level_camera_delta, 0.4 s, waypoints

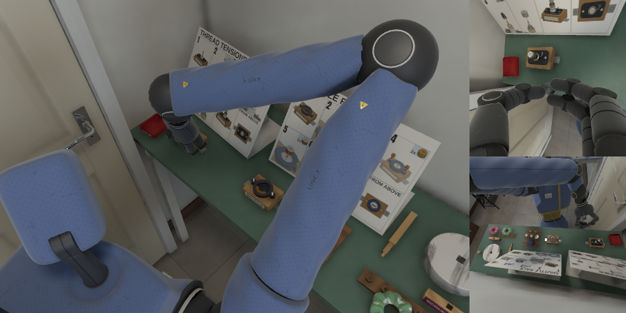R -204 778 752, -11 88 47, 68 41 -61, 4, tips 0 -15 159, 15 13 160, -15 9 160. Base. Camera 930, -5 76 65, 100 6 0

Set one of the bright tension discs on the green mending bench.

R575549504462500491496t500502499i500499500m500498499 B500500500
